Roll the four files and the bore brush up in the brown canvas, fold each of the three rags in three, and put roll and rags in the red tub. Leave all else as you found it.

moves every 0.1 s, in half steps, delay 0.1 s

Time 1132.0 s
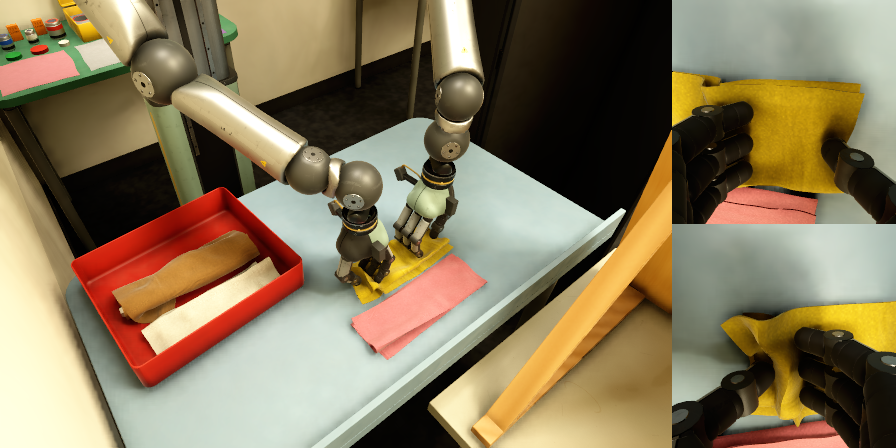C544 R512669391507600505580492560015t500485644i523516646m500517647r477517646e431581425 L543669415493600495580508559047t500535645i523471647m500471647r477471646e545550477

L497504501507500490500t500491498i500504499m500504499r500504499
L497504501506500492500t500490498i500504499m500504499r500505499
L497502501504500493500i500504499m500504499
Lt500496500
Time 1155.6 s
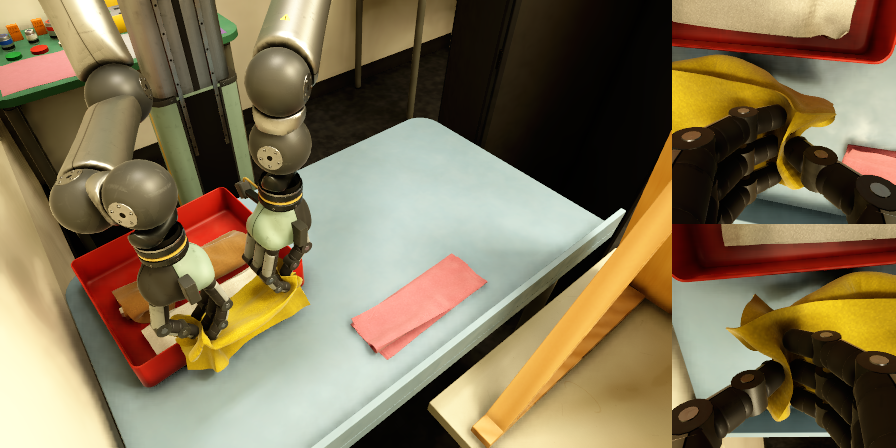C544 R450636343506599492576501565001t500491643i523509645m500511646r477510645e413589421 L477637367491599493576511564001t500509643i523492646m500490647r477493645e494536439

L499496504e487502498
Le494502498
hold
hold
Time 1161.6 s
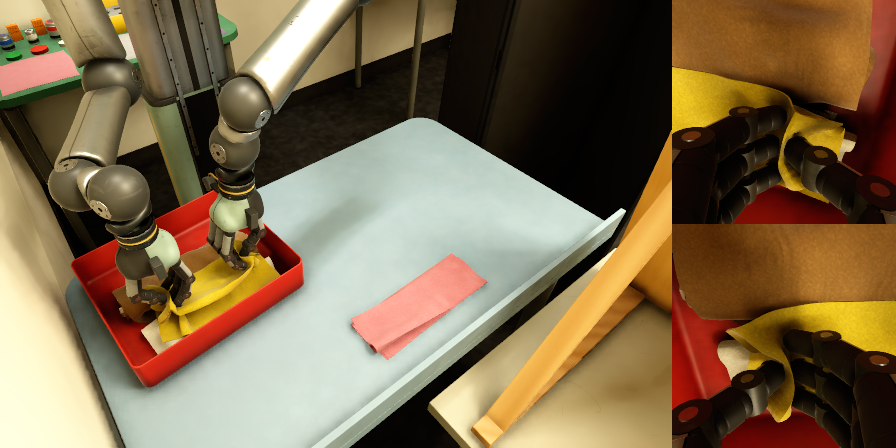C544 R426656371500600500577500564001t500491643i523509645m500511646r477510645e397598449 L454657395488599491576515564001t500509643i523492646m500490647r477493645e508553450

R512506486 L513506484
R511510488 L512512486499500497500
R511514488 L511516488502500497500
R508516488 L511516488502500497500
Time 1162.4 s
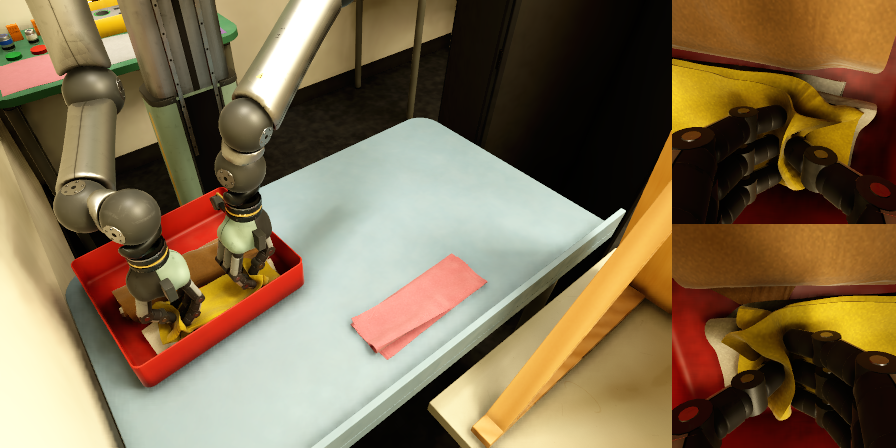C544 R430662365500600500577500564001t500491643i523509645m500511646r477510645e392597440 L458663388491599493577511563001t500509643i523492646m500490647r477493645e499553447

L501498503500500500500
hold
hold
L501496503t500499500
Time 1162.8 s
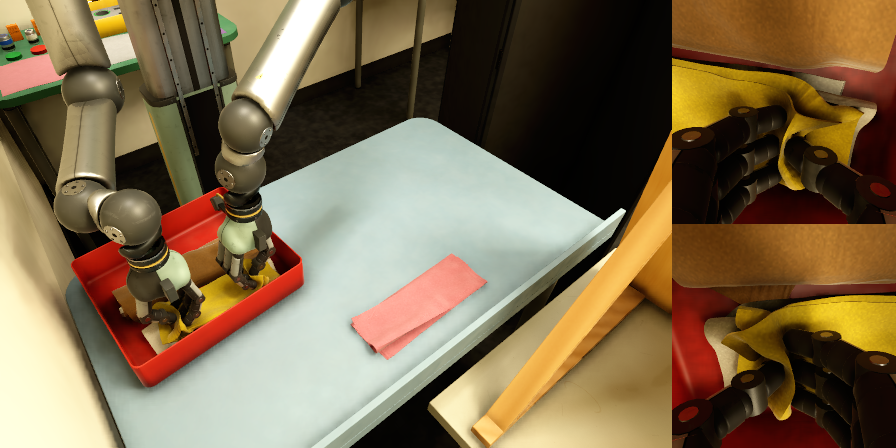C544 R430662365500600500577500564001t500491643i523509645m500511646r477510645e392597440 L458663388492599493577511563001t500509643i523492646m500490647r477493645e499553447

L501494503m500502499
L501494503t500500501i500499500r500499500
L501494503t500501501r500499501
L502494504
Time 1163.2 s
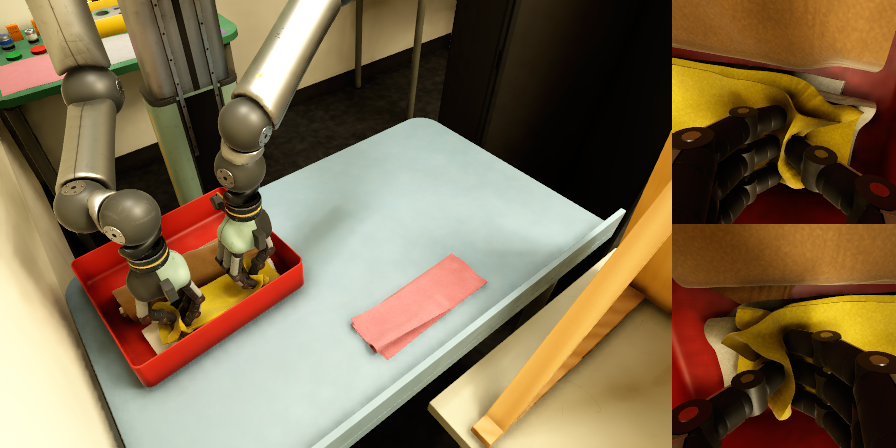C544 R430662365500600500577500564001t500491643i523509645m500511646r477510645e392597440 L458662388492599493577511563002t500510644i523492646m500490647r477493645e499552447

Lm500501500
L506498506501500498500i500500501
L506498509
L508496510501500498500
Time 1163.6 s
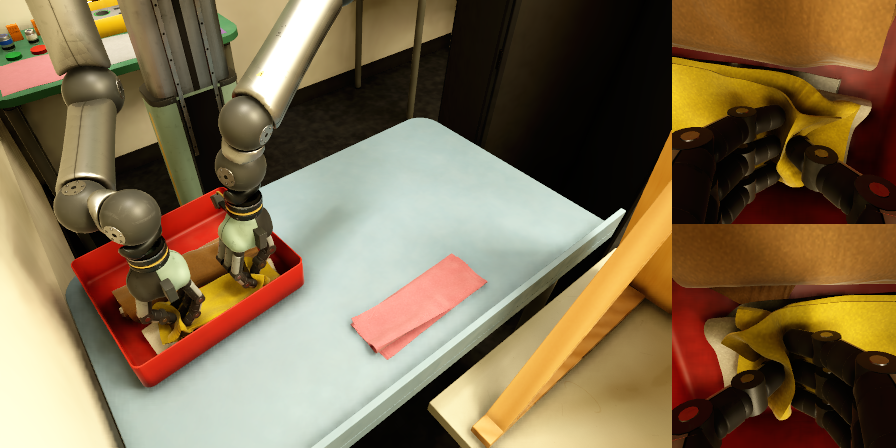C544 R430662365500600500577500564001t500491643i523509645m500511646r477510645e392597440 L459662389492600494577510563002t500510644i523491646m500491647r477492646e499552447

L509496508501500498500
L508498510501500498500
L508498510501500498500
L509498508501500498500
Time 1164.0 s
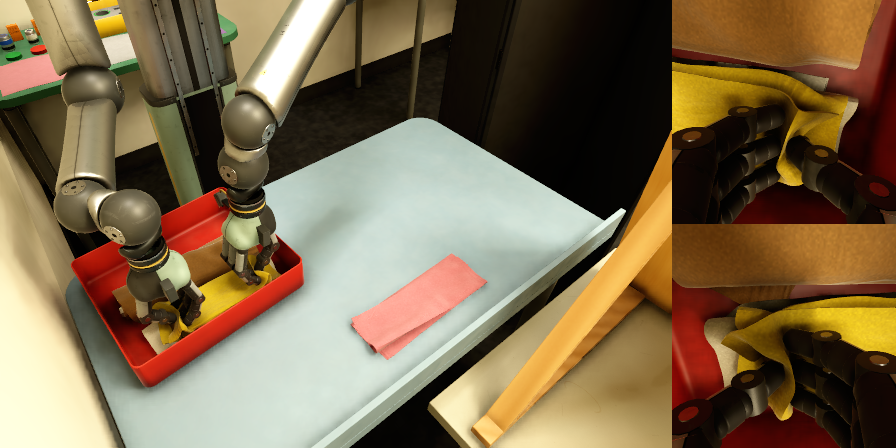C544 R430662365500600500577500564001t500491643i523509645m500511647r477510645e392597440 L460662390493600495577508563002t500511644i523491647m500491647r477492646e501552447

L507498507r500501500
L504498508
L504498505501500498500
L502498504
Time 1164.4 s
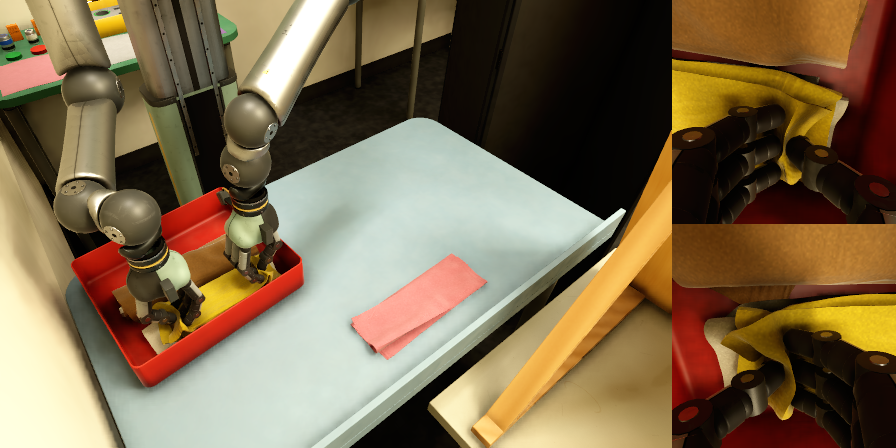C544 R430662365500600500577500564001t500491643i523509645m500511647r477510645e392597440 L462662391494600495577508563002t500511645i523491647m500490647r477492647e502552447

hold
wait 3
L502498504
L504498505
L507496507
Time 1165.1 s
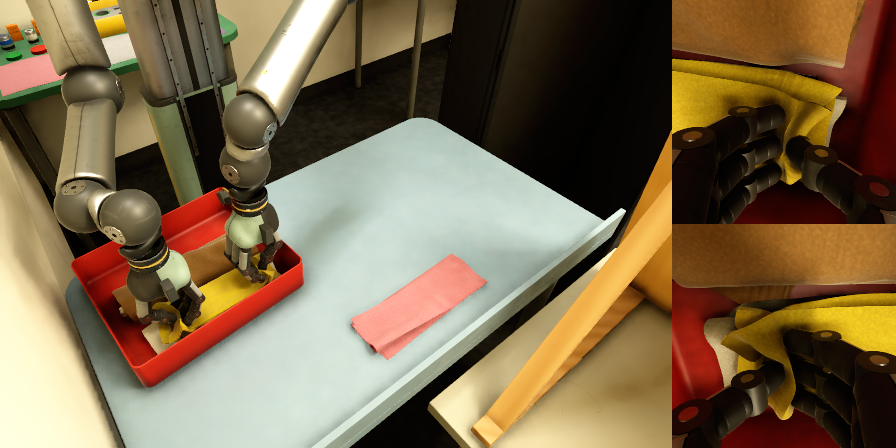C544 R430662365500600500577500564001t500491643i523509645m500511647r477510645e392597440 L462662392495600496577507563002t500511645i523491647m500490647r477492647e502552447

L508496510
L508498510501500498500
L508498510m500501500
Li500502500m500502500r500501500
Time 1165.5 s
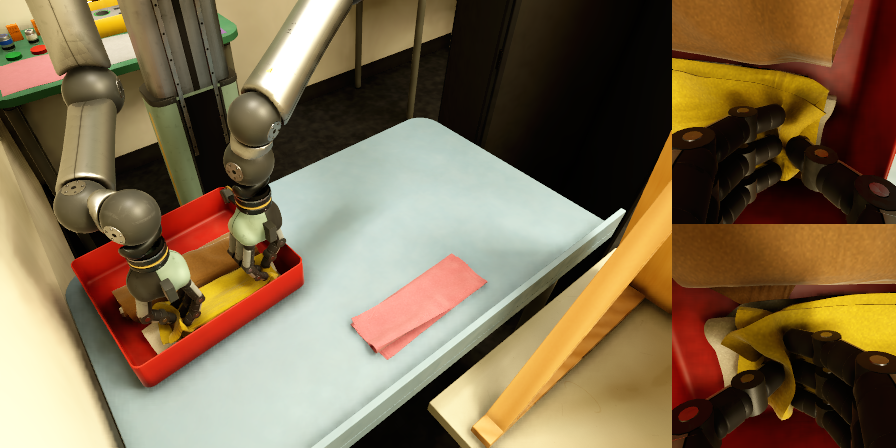C544 R430662365500600500577500564001t500491643i523509645m500511647r477510645e392597440 L463662393495600496577506563002t500511645i523491647m500491647r477492647e504552448

L504496505t500496500i500505500m500505500r500505500
Li500505500m500505500
L502498504i500505500m500506500r500505500
Lt500495500i500505500m500507499r500505500
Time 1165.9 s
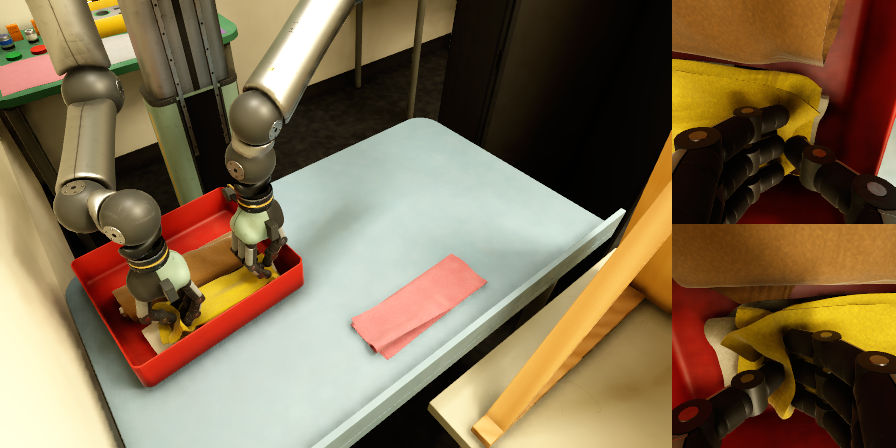C544 R430662365500600500577500564001t500491643i523509645m500511647r477510645e392597440 L464661393495600496577506563000t500509645i523494647m500493647r477494647e505552448

Lt500495500
Lt500494500
Lt500497498
Lt500497498i500501499r500501499
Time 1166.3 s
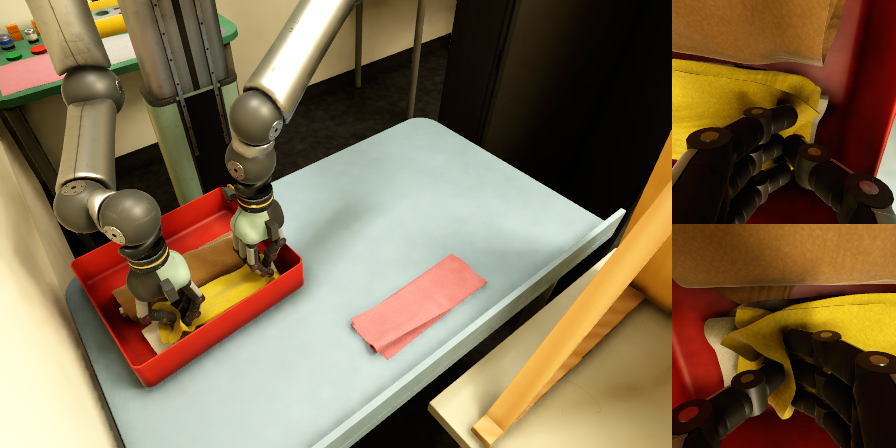C544 R430662365500600500577500564001t500491643i523509645m500511647r477510645e392597440 L464661394495600496577506563000t500507646i523500647m500494649r477500647e505552448

Lt500497498
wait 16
L497500498
L492504494499500502500
L488508492498500503500
L488508489
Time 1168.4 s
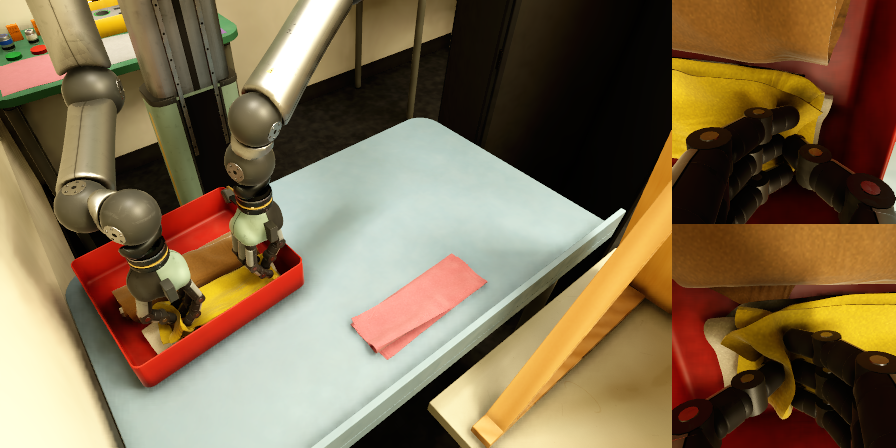C544 R430662365500600500577500564001t500491643i523509645m500511647r477510645e392597440 L463662393495600496577506563000t500508646i523500646m500494649r477501646e503552448

L490510493499500502500
L494512498499500502500
L497514501
L500512500497500501500
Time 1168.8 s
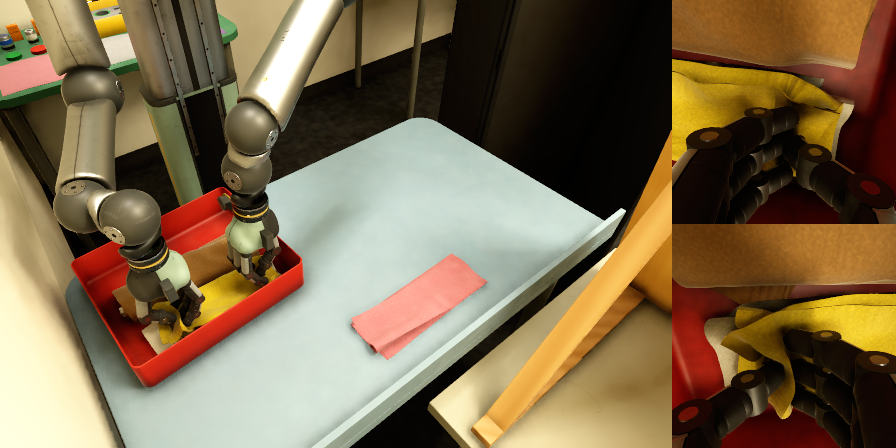C544 R430662365500600500577500564001t500491643i523509645m500511647r477510645e392597440 L461665391493600496577508563000t500508646i523500646m500494649r477501646e499553448

L502510501
L501506503
hold
L501500503
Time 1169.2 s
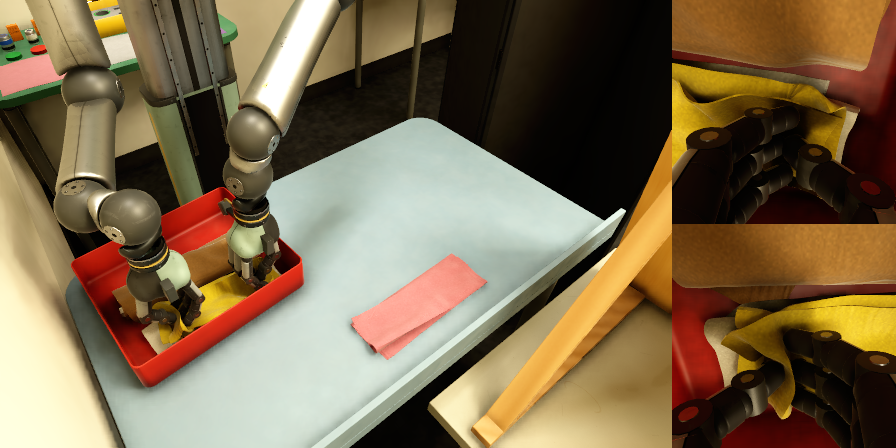C544 R430662365500600500577500564001t500491643i523509645m500511647r477510645e392597440 L461667390493600495577509563000t500507646i523501646m500494649r477501646e498555448

L501500503
hold
Rt500501500
Rt500500501m500499499r500501500
R499498502t500499501i500501501r500501501 L502500504
R497498501m500499500 L502502504
R496498499
R494498498t500499500
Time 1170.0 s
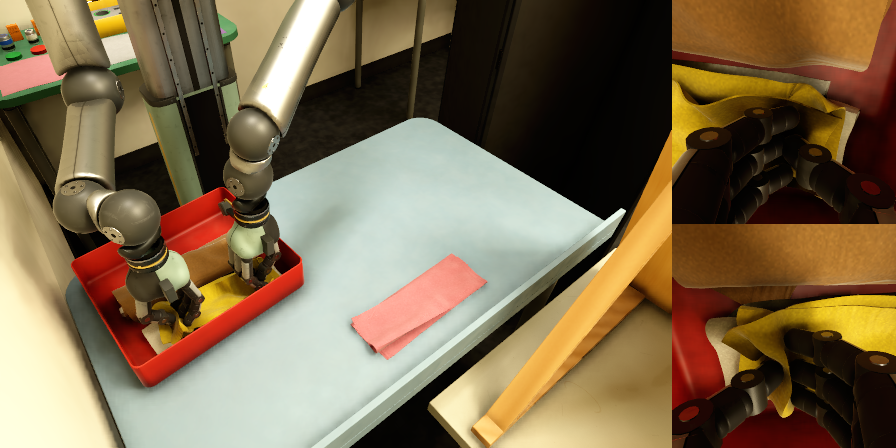C544 R430662365500600500577500564002t500491644i523510646m500510646r477511646e392597440 L461667390493600494577509563000t500507646i523500646m500495649r477501646e498555448

R495496497
R493496496
R492496494
R489496495
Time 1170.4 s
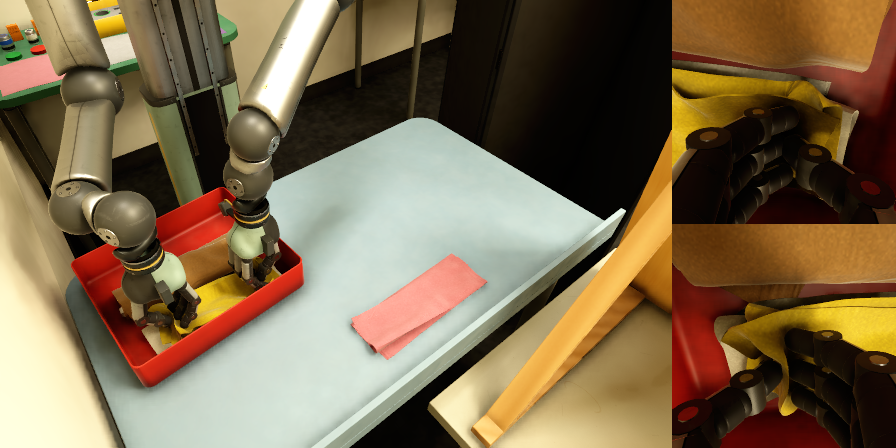C544 R428662364500600500577500564002t500490644i523510646m500510647r477511646e392597439 L461667390493600495577509563000t500507646i523500646m500495649r477501646e498555448

R492496494
R493496496
hold
R497498501
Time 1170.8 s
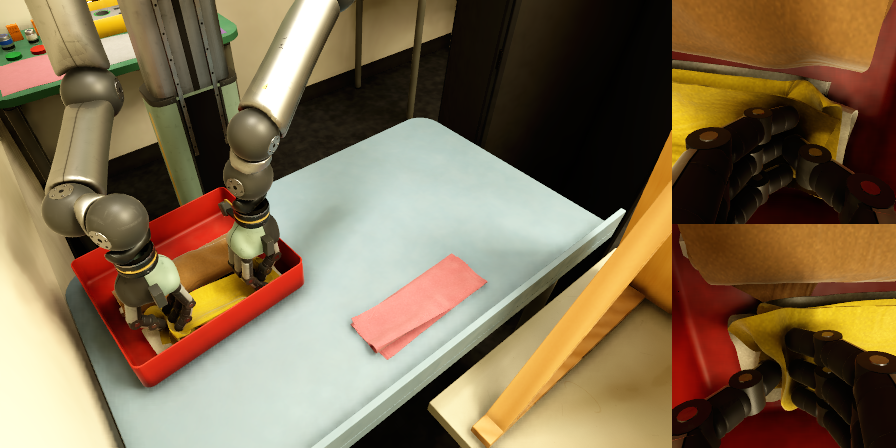C544 R427661362500600500577500564004t500489644i523510646m500511647r477511646e392597438 L461667390493600494577509563000t500507646i523500646m500494649r477501646e498555448

hold
hold
hold
R499498502
R496496499
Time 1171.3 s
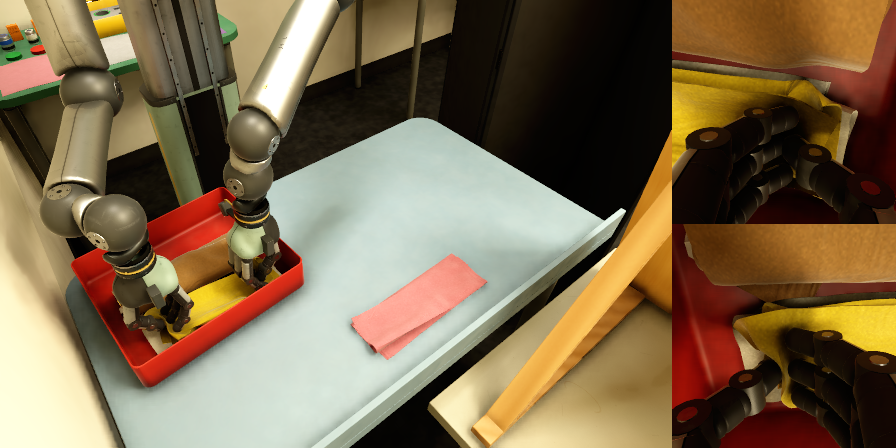C544 R426662362500600500577500564003t500489644i523510646m500510647r477511646e392597438 L461667390493600495577509563000t500507646i523500646m500494649r477501646e498555448

R493496496
R493496496
R492498494
R492498494
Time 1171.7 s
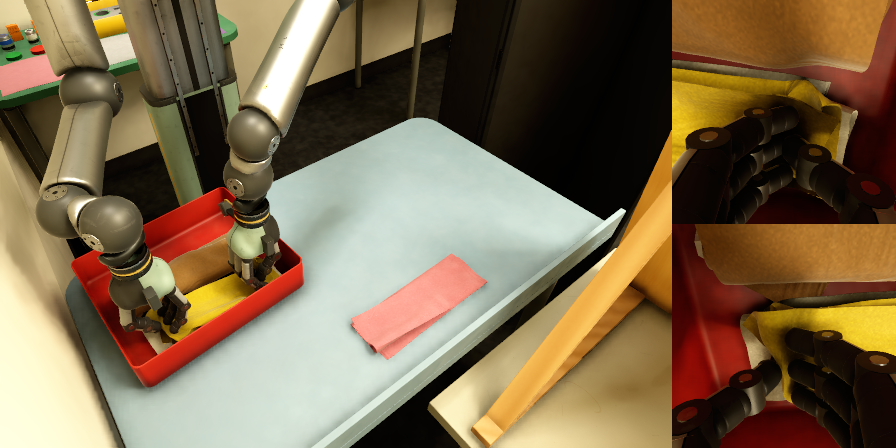C544 R425661361500600500577500564003t500489644i523510647m500510647r477511646e392597438 L461667390493600495577509563000t500507646i523500646m500494649r477501646e498555448

R493496496
R494496498
R497498501t500501501i500495499m500497500r500497500
Rt500503501i500493499m500495500r500495500
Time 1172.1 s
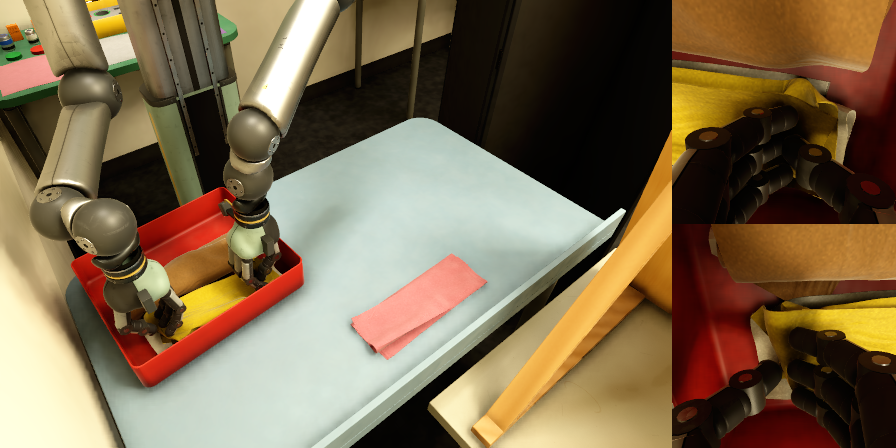C544 R423661360500600500577500564003t500489644i523513647m500510647r477511646e392597437 L461667390493600494577509563000t500507646i523500646m500494649r477501646e498555448

Rm500495500
Rt500505500i500492499m500495500r500495500
Rt500505500i500494500m500494500r500495500
Rt500506500i500495500m500494499r500495500
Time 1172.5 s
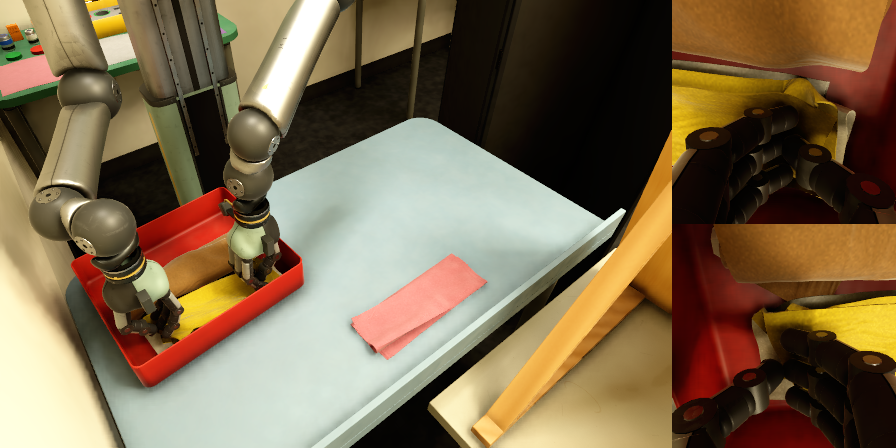C544 R423661359500600500577500564000t500491645i523506647m500506647r477506647e392597437 L461668390493600495577509563000t500507646i523500646m500494649r477501646e498555448

Rt500506500i500496500r500495500
Rt500504499i500499500r500499500
Rt500505498i500499500m500493498r500499500
Ri500498500
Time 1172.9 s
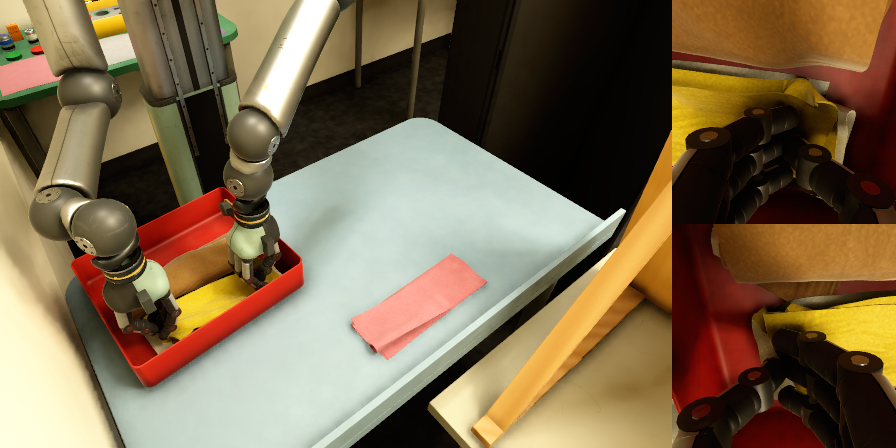C544 R423661360500600500577500564000t500493647i523501647m500507649r477501647e392597437 L461668390493600494577509563000t500507646i523500646m500494649r477501646e498555448

hold
Ri500499499
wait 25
R501488503498500499500 L502490504
R501482503t500509496i500498500m500490496r500497499 L502484504t500492497i500503499m500509496r500502499
R501488503498500499500t500516492i500494498m500486494r500493497 L502488504t500485493i500506497m500513494r500506497
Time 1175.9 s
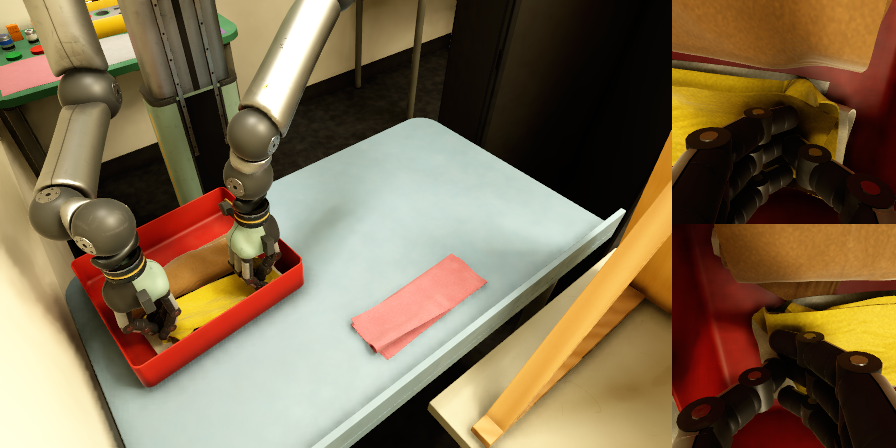C544 R423661359500600500577500564000t500493647i523500646m500507649r477501647e392597437 L461667390493600495577509563000t500507646i523500646m500494649r477501646e499555448

Rt500523487i500490496m500483492r500490495 Lt500479488i500510495m500517492r500509495
Rt500523486i500491495m500482491 Lt500479488r500508496
Rt500521487r500495497
L501498503m500520491
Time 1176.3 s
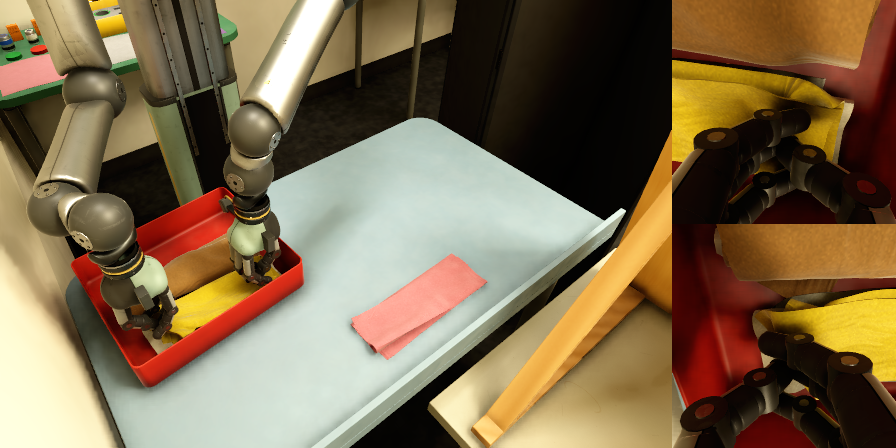C544 R423659359501600499577500564000t500498644i523492643m500509650r477493643e393597438 L461666390493600494577509563000t500502644i523508642m500492650r477508642e500554448

Rt500518489i500499500
Ri500500501
Ri500501500
hold
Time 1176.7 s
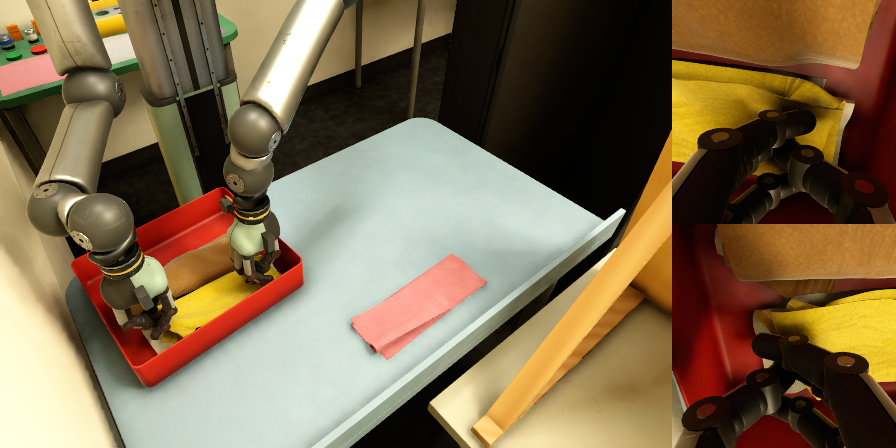C544 R423659359501600499577500564000t500500644i523490641m500510650r477491641e393597438 L462666390493600494577509563000t500501643i523510641m500491650r477510641e500554448

hold
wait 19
R501488503t500514491i500502501m500481492r500503501 L501488503t500487492i500497502m500518492r500497502
R503478502498500499500t500498497i500516504m500496496r500516504 L501476503501500498500t500502498i500484505m500503497r500483505
R505470503497500498500t500478501i500529506m500510499r500532506 L503464502t500520502i500468506m500486499r500468506
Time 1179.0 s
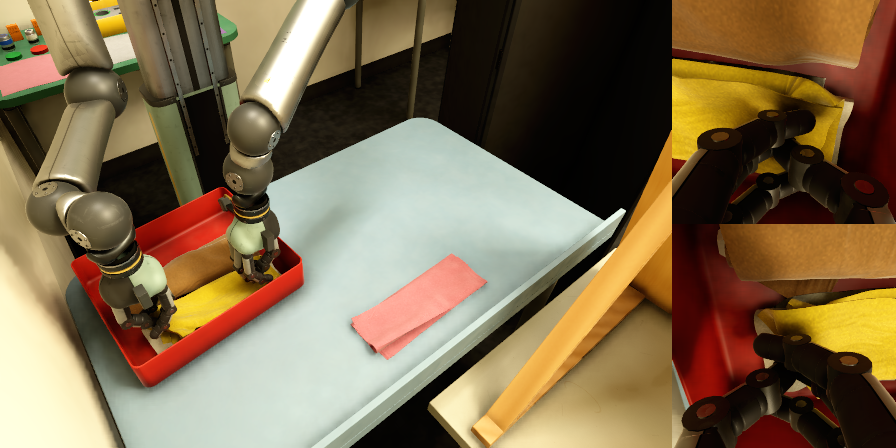C544 R423659359501600499577500564000t500500644i523491641m500510650r477491642e394597438 L461665390493600495577509563000t500501643i523510641m500491650r477510641e500554448

R505468503497502498500t500473501i500531504m500515498r500535504 L503458502501500498500t500525502i500465504m500481499r500466504
R509466501497502498500t500474502m500519499 L508454503502500497500t500526502i500475501m500484498
R512464501497502498500i500516501 L513452502502502497500i500485500m500488498r500485500
R517466499495502497500i500510500 L517452499504502498500
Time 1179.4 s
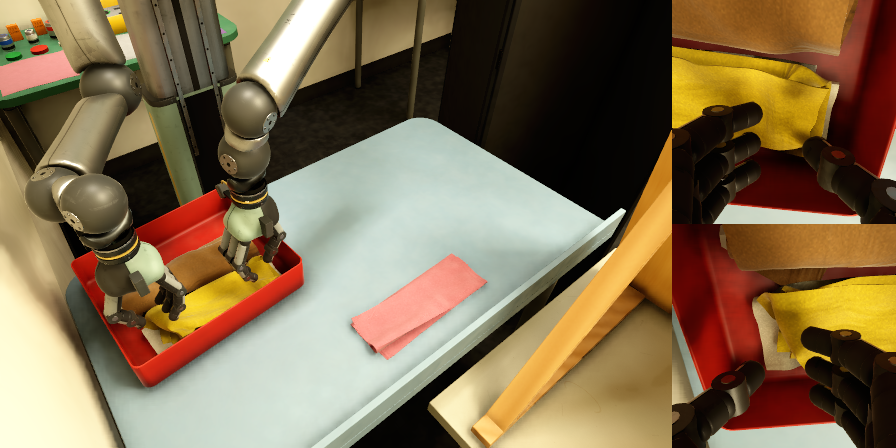C544 R425652359503600497577500563027t500478645i523520646m500522648r477525647e400597441 L463656390495600496577507563028t500522645i523477647m500476648r477477647e504550447

R518466498495502497500i500506500m500503499 L519454501504502498500i500497500
R516472501497500498500 L516462501502502497500
R511482502497500501500 L513474502
R506490502 L506486502
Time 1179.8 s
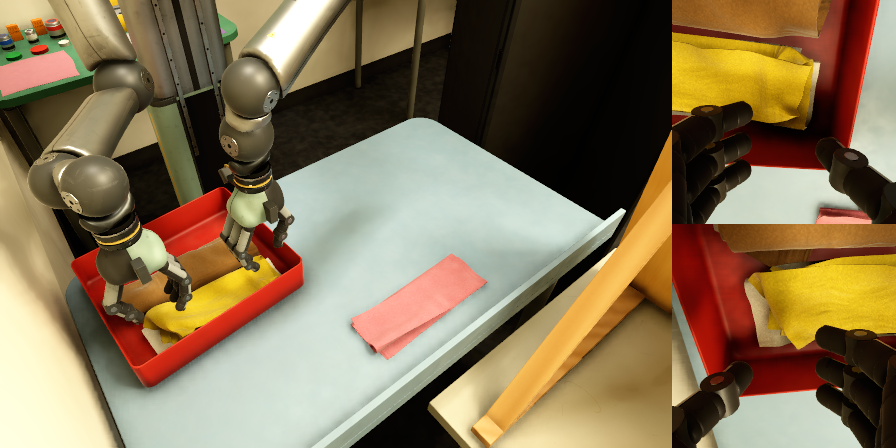C544 R428645359505600494578500563043t500469645i523530647m500530647r477530647e405596443 L467647390497600498578504562044t500531645i523470647m500470647r477470647e508545446

hold
hold
L501498503
hold
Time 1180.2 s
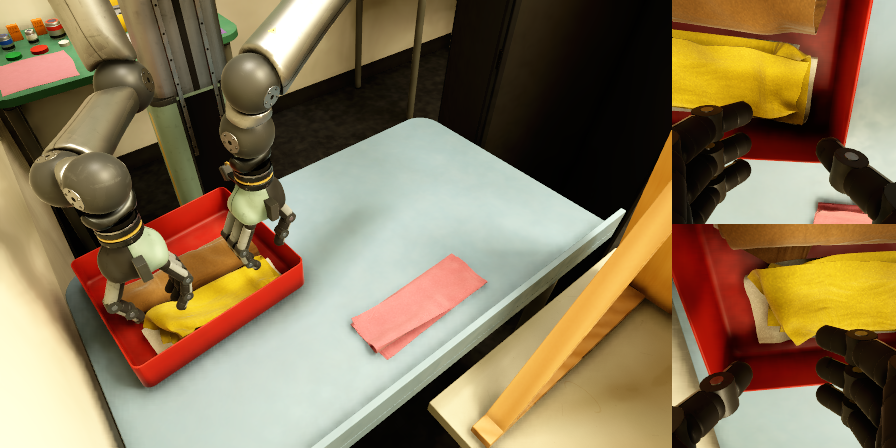C544 R429645358505600493578501562043t500469645i523530647m500530646r477530647e405596442 L467646390497600498578503562044t500532645i523470647m500470647r477470647e508544445

hold
L502498504
R502498504
hold
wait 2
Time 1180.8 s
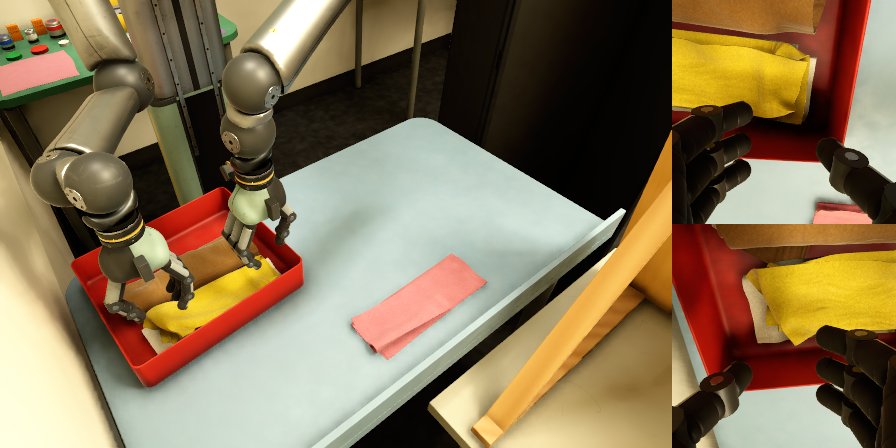C544 R429645359505600493578501562043t500469645i523530647m500530646r477530647e405596443 L467646390497600498578503562044t500532645i523470647m500470647r477470647e509544446

R501506503500498500500
R499516504502494501500t500501500i500499500m500499500r500499500
R497528508503490502500
R497538508505486503500
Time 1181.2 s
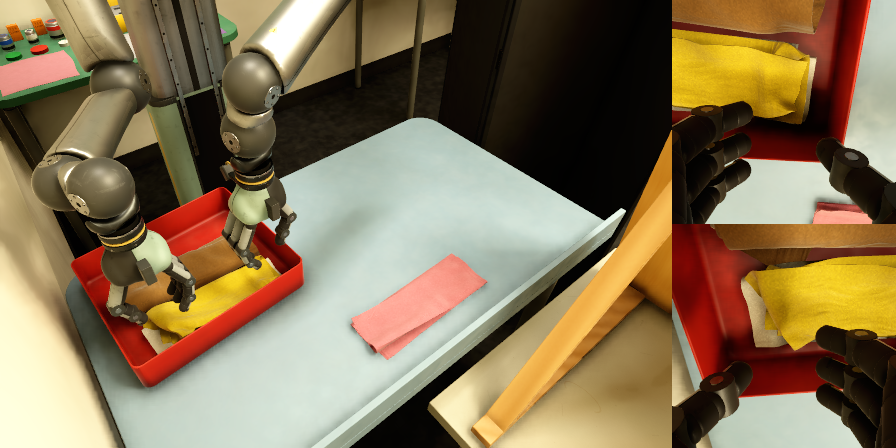C544 R429646359504600494577501564043t500469645i523530647m500530646r477530647e404596442 L467646390497600498578503562044t500532645i523470647m500470647r477470647e509544446

R497542508506484506500i500499500
R497538508506484506500t500501500i500499500m500499500r500499500
R497530508505488503500i500499500
R498520506503492502500
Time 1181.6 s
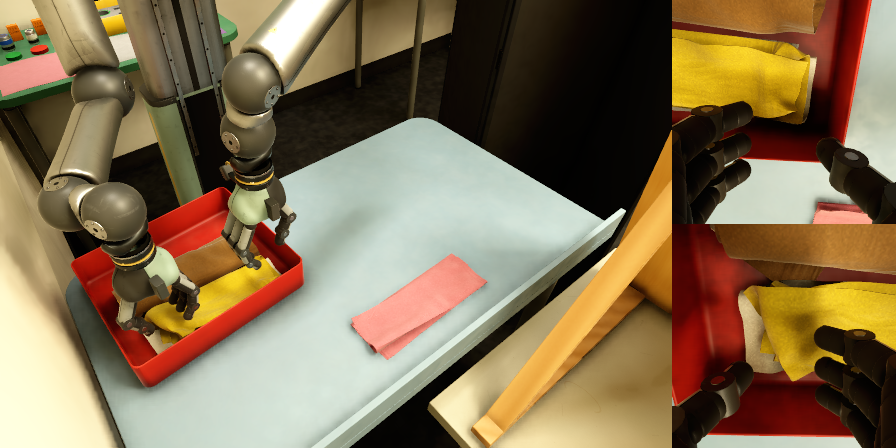C544 R428656360500600499568500573041t500470645i523529647m500529646r477529647e397597438 L467646390497600498578503562044t500532645i523470647m500470647r477470647e509544446

R499508504
hold
hold
hold
hold
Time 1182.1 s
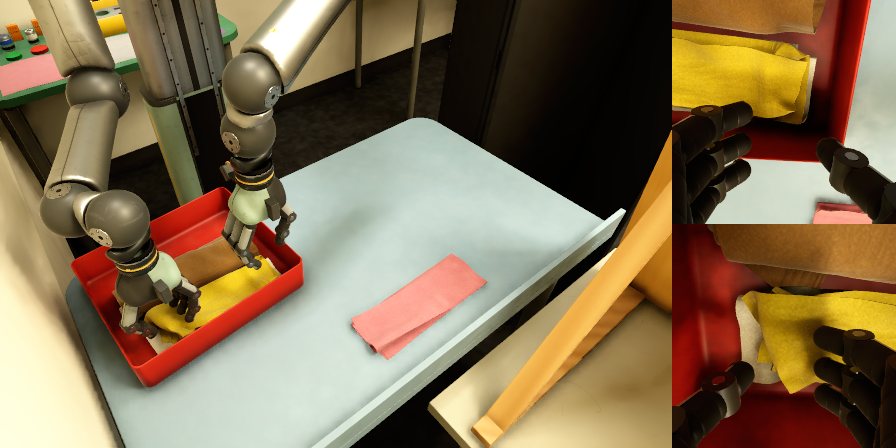C544 R428659361500600500567500575040t500470645i523528647m500528646r477528647e395597437 L467646390497600498578503562044t500532645i523470647m500470647r477470647e509544446

R500504500t500501500i500499500m500499500r500499500
R500512500t500502500i500498500r500498500
R497520501t500504499
R499524502t500507498i500497499m500497499r500497499
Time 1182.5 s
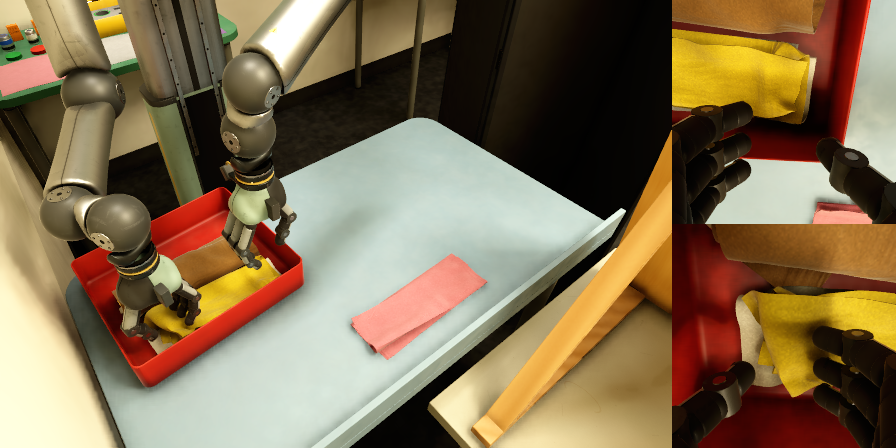C544 R428661360500600500567500575039t500471645i523527647m500528646r477527647e394597436 L467646390497600498578503562044t500532645i523470647m500470647r477470647e509544446

R497520501t500502500i500499500m500499500r500499500
R499514502t500499500
R499506502
hold
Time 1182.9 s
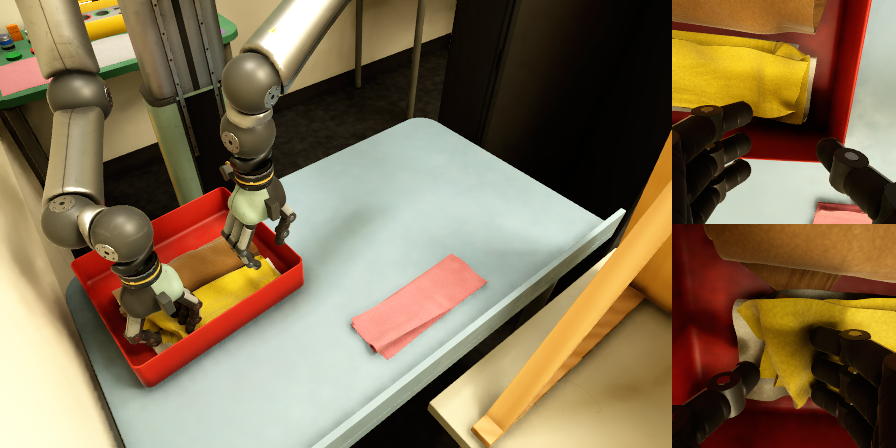C544 R428665360500600500567500575035t500474645i523526646m500527646r477526647e389596433 L467646390497600498578503562044t500532645i523470647m500470647r477470647e509544446

hold
Rt500501500i500499500m500499500r500498500
Rt500501500i500499500m500500501r500499500
R502498504t500504500i500498500m500498500r500498500
Rt500501500m500497500
Rt500502500m500498500r500498500
